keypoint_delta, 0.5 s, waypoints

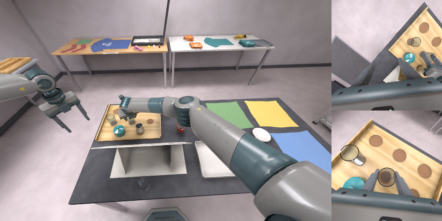R -261 675 574, -21 89 40, 88 0 47, 55. L -460 503 389, 0 100 0, 60 0 80, 86. Base. Camera 730, 0 72 69, 100 1 0

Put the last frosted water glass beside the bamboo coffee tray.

R502490498480500489520500511 L500501500 B500499500
